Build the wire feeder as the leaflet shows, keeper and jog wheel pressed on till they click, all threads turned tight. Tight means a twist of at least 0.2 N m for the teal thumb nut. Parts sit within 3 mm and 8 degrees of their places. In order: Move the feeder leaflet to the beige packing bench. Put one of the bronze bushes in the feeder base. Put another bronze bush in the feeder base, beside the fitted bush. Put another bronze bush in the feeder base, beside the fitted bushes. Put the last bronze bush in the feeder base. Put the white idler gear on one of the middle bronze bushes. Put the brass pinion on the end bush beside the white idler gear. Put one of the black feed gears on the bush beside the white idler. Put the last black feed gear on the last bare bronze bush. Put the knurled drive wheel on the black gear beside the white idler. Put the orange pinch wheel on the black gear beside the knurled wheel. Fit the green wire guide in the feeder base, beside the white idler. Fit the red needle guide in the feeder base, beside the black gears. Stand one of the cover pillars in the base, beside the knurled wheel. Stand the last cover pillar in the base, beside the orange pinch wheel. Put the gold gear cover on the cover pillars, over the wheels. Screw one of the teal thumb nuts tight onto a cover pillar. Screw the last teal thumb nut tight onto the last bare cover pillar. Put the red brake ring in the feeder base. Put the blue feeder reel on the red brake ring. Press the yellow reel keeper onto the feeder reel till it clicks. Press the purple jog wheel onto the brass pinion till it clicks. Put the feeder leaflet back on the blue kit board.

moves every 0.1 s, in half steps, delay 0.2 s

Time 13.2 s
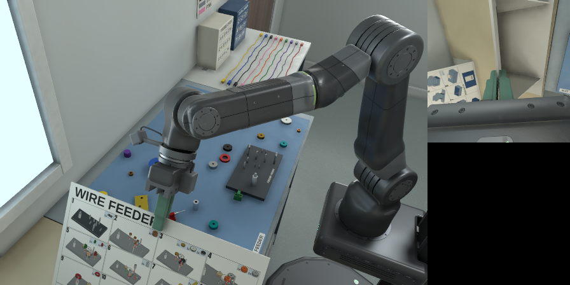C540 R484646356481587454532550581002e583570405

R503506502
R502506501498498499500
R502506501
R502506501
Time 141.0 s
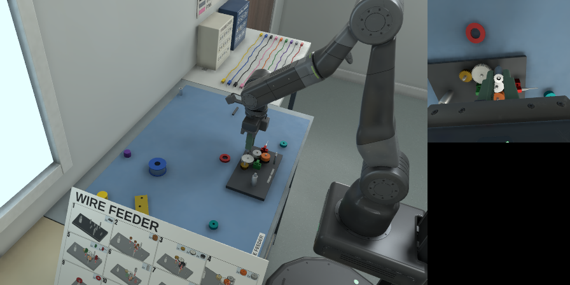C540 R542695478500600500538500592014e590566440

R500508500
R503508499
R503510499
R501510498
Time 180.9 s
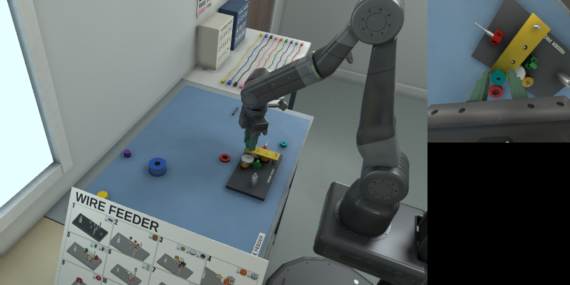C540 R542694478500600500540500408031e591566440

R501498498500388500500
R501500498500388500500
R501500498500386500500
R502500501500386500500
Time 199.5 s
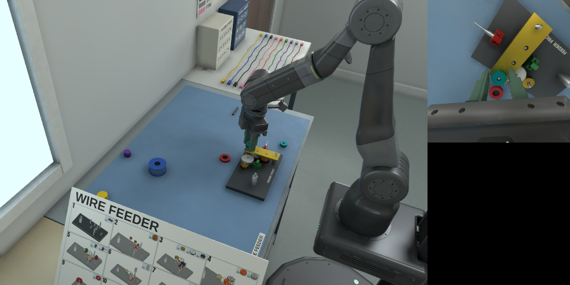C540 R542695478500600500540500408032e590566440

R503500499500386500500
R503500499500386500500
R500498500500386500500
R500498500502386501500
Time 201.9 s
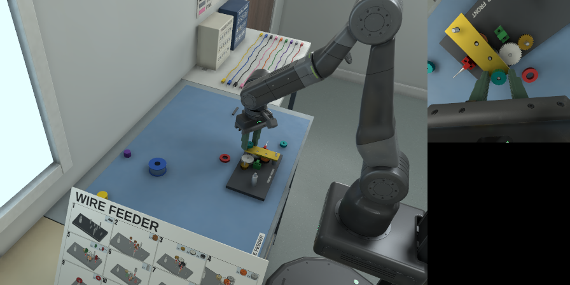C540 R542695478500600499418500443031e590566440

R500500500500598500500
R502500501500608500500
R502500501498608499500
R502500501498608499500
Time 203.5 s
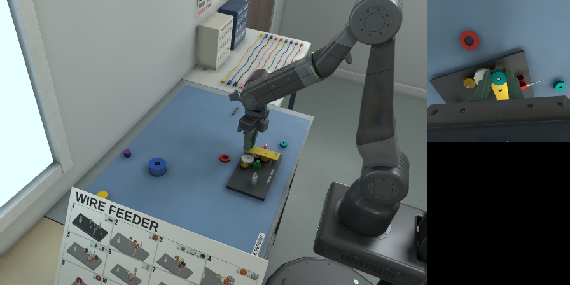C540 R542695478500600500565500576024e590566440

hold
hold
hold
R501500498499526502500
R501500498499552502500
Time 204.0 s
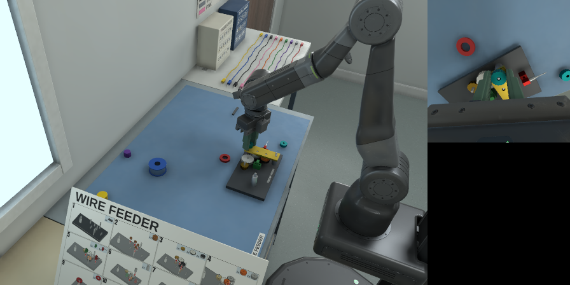C540 R542695478500600500573500568024e590566440

R501500498499564502500
R501500498499566502500
R501500498499566502500
R501500498499566502500
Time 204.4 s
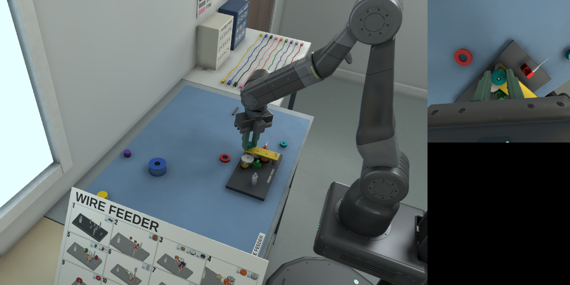C540 R542695478500600500593500537024e590566440

R501500498499566502500
R501500498499562502500
R501498498500500500500
hold
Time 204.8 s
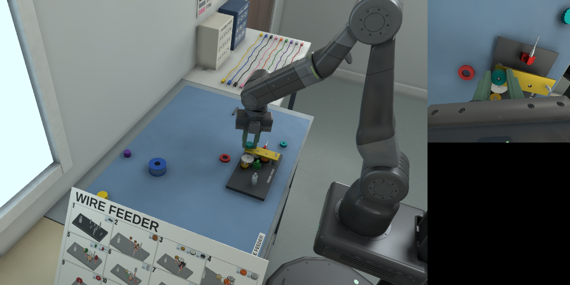C540 R542695478500600500599500490024e590566440

hold
hold
hold
R502498501500502500500
R502498501500522500500
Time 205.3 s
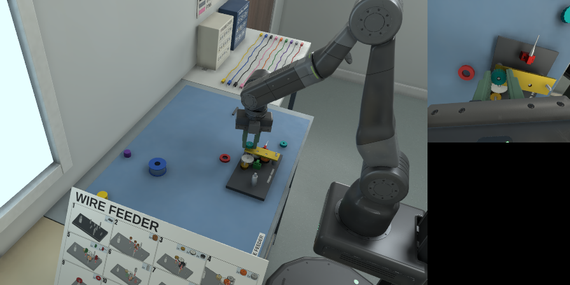C540 R542695478500600500600500494024e590566440

R500498500500544500500
R501498498500556500500
R501498498500554500500
R501500498500536500500
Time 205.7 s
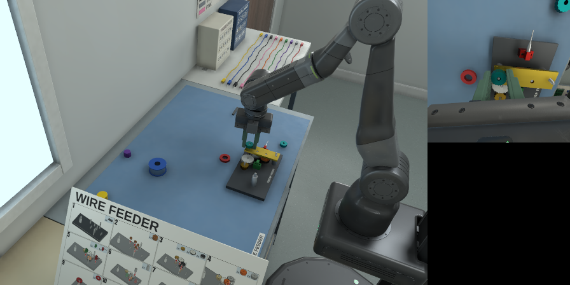C540 R542695478500600500597500475024e590566440

hold
hold
hold
R502500501502502501510
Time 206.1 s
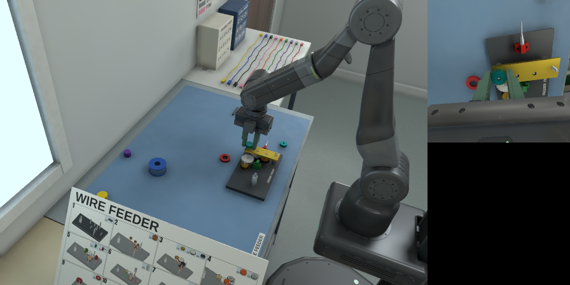C540 R542695478500600500590500456025e590566440

R502500501500502500507
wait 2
R501490498
R501474498
R510462503502488501500
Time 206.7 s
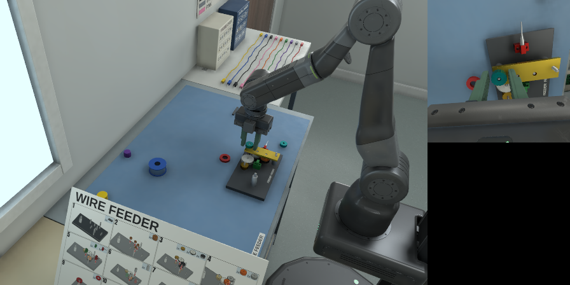C540 R542695478500600500589499455032e590566440

R523460511502466501500
R536468518500446500500
R546482525500432500500
R548494526500422500506
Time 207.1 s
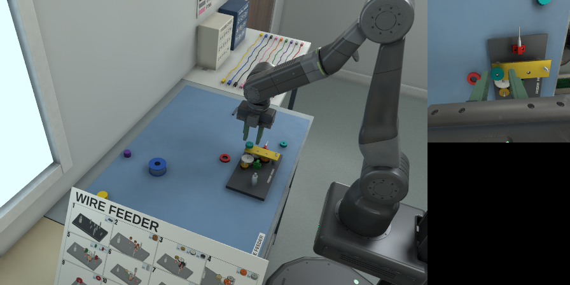C540 R544688479500600500594500466032e596564438

R546500525500418500500
R544504523501418498500
R542506522501418498500
R541508521501416498500
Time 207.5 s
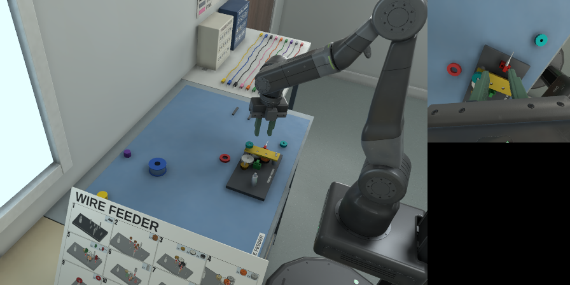C540 R555686485499600500596501528033e602563439

R541510521500416500500
R541512521500418500500
R541514524502418501500
R541518521503420499500
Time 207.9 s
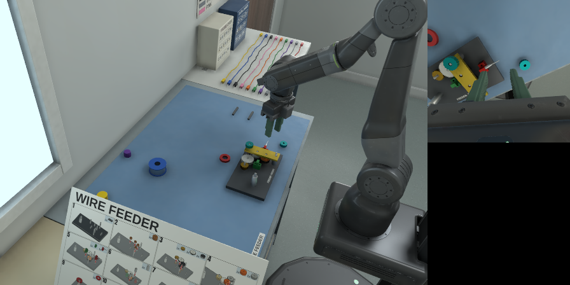C540 R563688490500600499567501574038e604562440

R541520521501426498500
R536522518501438498500
R529526514500450500500
R518524508500464500500
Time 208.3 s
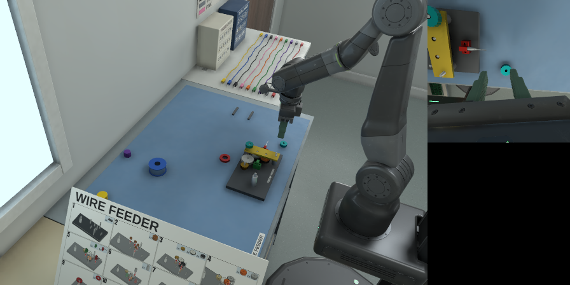C540 R572692495500600500515500599038e604563444

R509522505503480499500
R504514500503490499500
R501506498
hold
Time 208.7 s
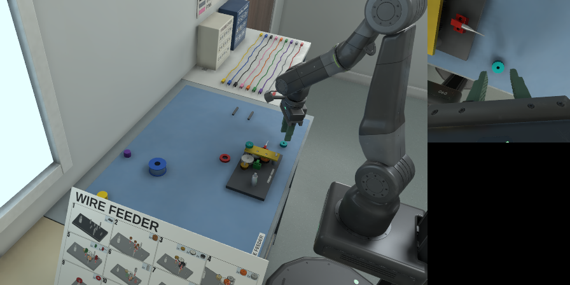C540 R576698497500600500487500599038e602564449

hold
hold
R501502498
R501508498
R499518497
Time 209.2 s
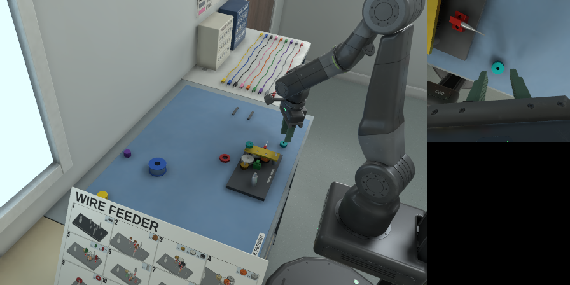C540 R576698497500600500486500599038e602565449

R499526497
R499530497
R498530499
R500524500
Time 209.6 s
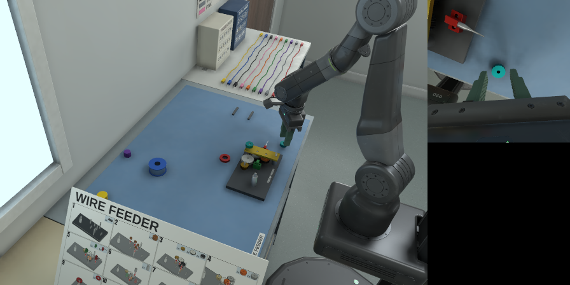C540 R576702497500600500486500599038e599566451

R501514498
R501506498
hold
hold
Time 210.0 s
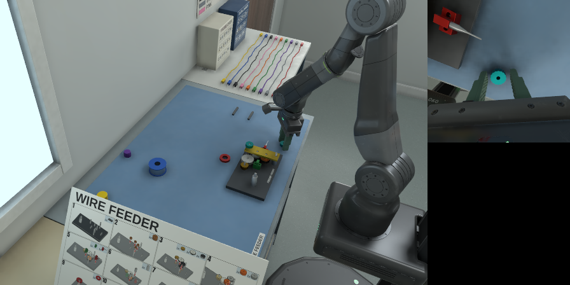C540 R576707497500600500486500599038e595568455

R501498498500500500477
hold
hold
hold
hold
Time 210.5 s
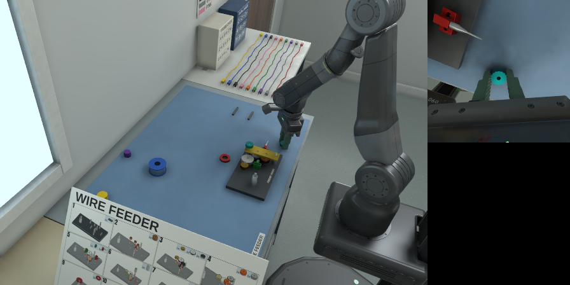C540 R576707497500600500486500599024e595568455

hold
R501486498500496500500
R499472497500490500500
R495462488500468500500
R492460479500446500500
R490462473500430500500
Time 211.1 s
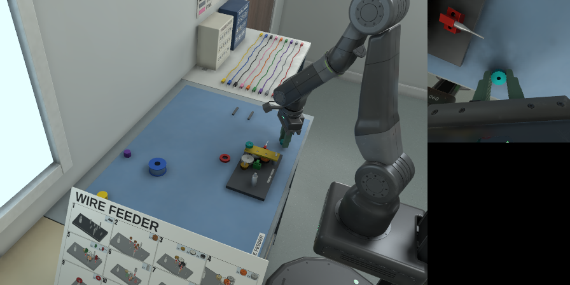C540 R575703496500600500480500598024e599566451

R488466470500420500500
R486470469500416500500
R487474467500416500500
R486476469500414500500
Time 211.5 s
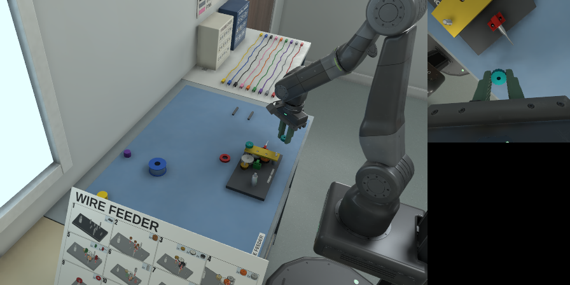C540 R573696492500600500438500578024e603563445

R488478470500414500500
R487480467498414499500
R487480467498414499500
R485482466500414500500
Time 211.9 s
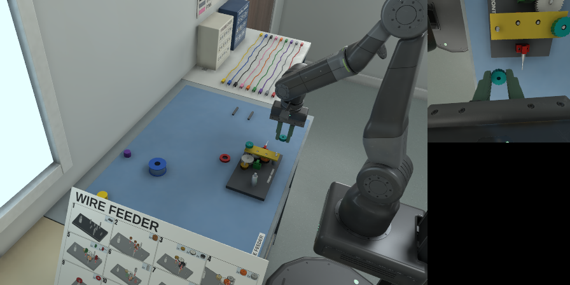C540 R570691485500600501403500525024e607561438

R484484463499416502500
R483486462499422502500
R483490462500428500500
R485500466500440500500
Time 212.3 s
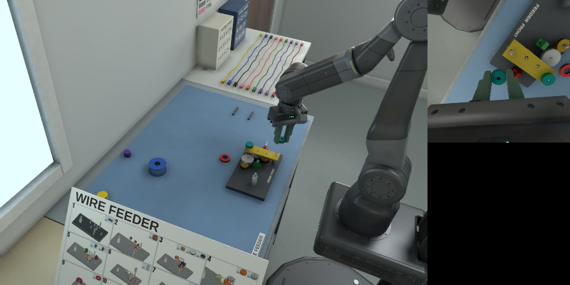C540 R567687477500600500407500462024e611560433

R488508472500454500500
R493514484500472500500
R498516492500484500500
hold
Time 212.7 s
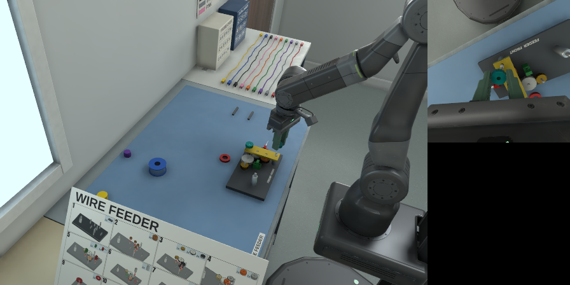C540 R564687470500600500434501425024e612560431

R500502500
R500500500499500502500
R500500500
hold
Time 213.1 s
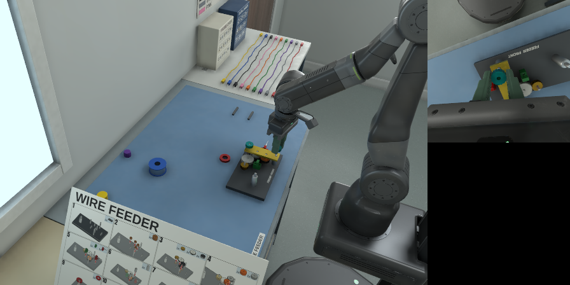C540 R564689469500600500439501421024e610560431

hold
R500502500
R501504498
R501506498
R501508498
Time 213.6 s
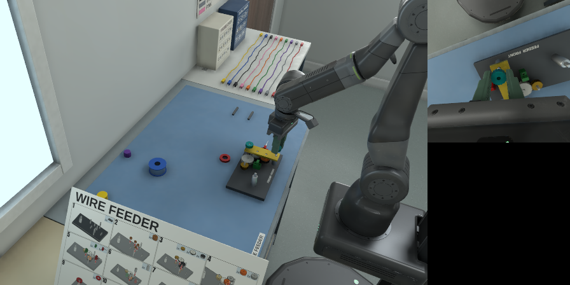C540 R563689469500600500439500421024e610560431

R502510501
R502512501
R500512500
R500498500
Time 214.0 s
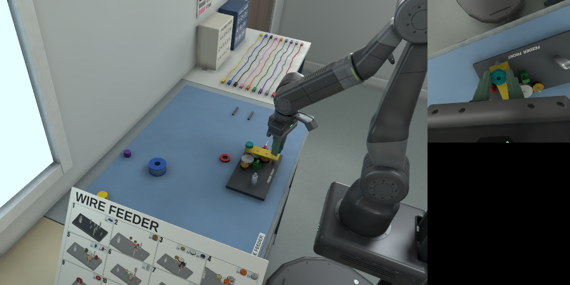C540 R564691469500600500439500421024e608561432

hold
hold
hold
hold
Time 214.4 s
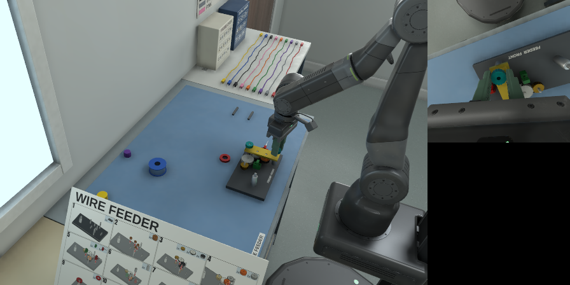C540 R564691469500600500439500421024e608561432

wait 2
R501500498
hold
R501504498
R501508498
R501510498
R500508500
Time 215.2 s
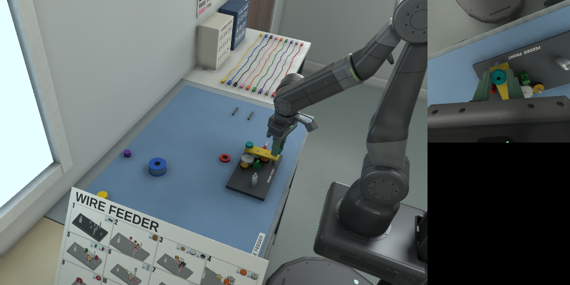C540 R564692469500600500439500421024e608561432

R500504500
hold
hold
R500500500500524500505
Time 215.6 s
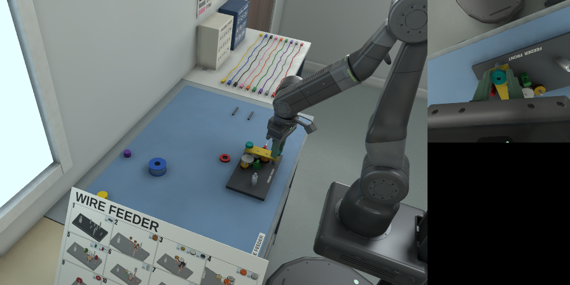C540 R564693469500600500439500421024e606561433

R500500500500552500500
R500500500500582500500
R500500500500604500500
R500500500500616500500
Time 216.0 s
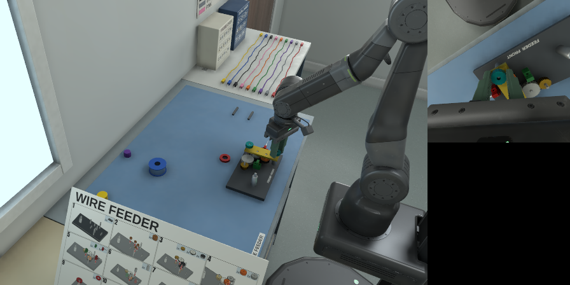C540 R564693469500600500421500439024e606561433

R500500500500618500500
R500500500499618502500
R500500500499620502500
R500500500499620502500
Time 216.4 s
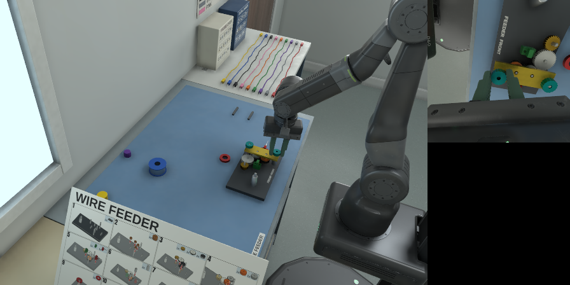C540 R564693469500600500402500520024e606561433

R500500500500620500500
R500500500499620502500
R500500500499618502500
R500500500498618499500
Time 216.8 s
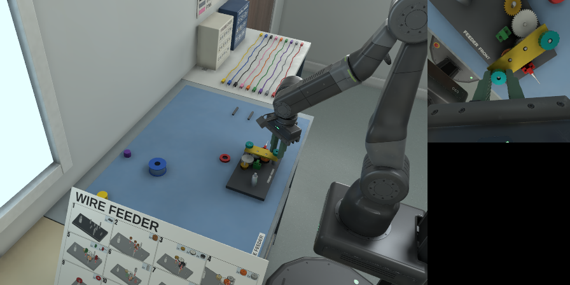C540 R564693469500600500455500589024e606561433

R500500500498620499500
R500500500499620502500
R500500500499618502500
R500500500499618502500
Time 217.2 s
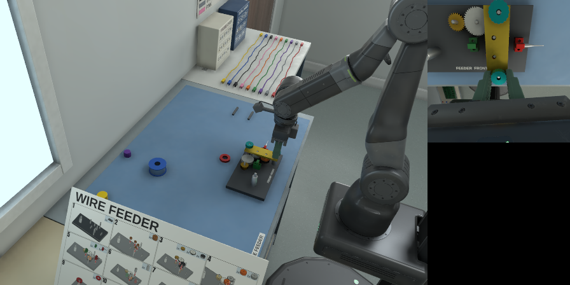C540 R564694469500600500541500591024e606561433

R500500500499620502500
R500500500499620502500
R500500500499620502500
R500500500499620502500
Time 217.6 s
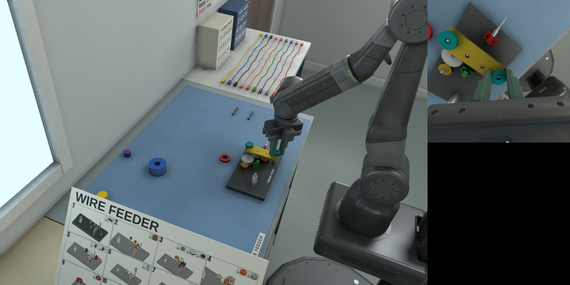C540 R564694469500600501597500526024e606561433

R500500500499618502500
R500500500499618502500
R500500500499620502500
R500500500499620502500
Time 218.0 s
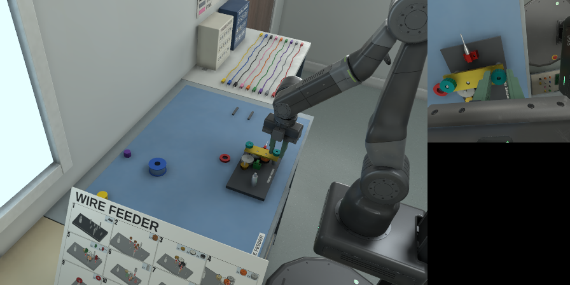C540 R564694469500600500581500441024e606561433

R500500500499614502510
R500500500500592500508
R500500500500562500500
R500500500500512500500
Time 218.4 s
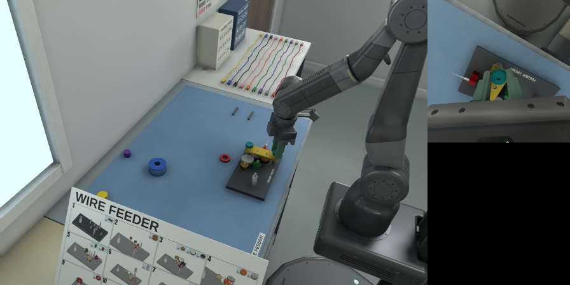C540 R564694469500600500509500400024e606561433

R501500498500464500500
R501500498502424501500
R501500498502398501500
R500500500500388500500
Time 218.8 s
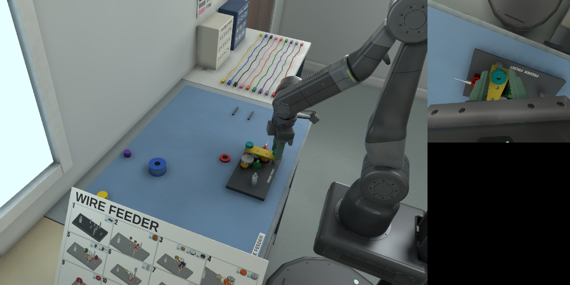C540 R563694469500600500511500401032e606561433

R500498500500386500500
R502498501500386500500
R503500499500386500500
R500500500500386500500
